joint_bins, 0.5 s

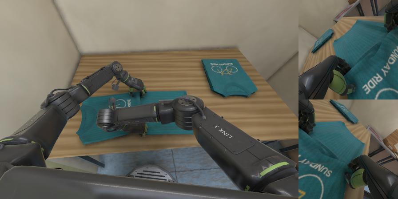R joints 63 -19 -106 71 -120 114 -11, 333 90 18, 1 -1 -100, 29 -96 1, 1, tips 19 48 118, 21 66 125, 4 62 125, -13 60 122, -28 61 109. L joints 55 24 -61 54 93 -67 -73, 550 124 18, -1 -1 -100, -5 100 -1, 41, tips 15 -14 124, 21 -71 125, 4 -71 125, -13 -67 122, -28 -71 109. Torso joints 470. Base. Head 6 54. Camera 94 8 628, 58 6 -81, 10 -100 0

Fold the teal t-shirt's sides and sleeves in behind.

128 128 128 128 128 129 128 0 128 130 127 128 126 128 128 126 128 128 127 128 128 125 128 128 128 128 128 128 128 128 87 128 128 128 128 134 128 128 134 128 128 134 128 128 135 128 128 128 128 128 128 128
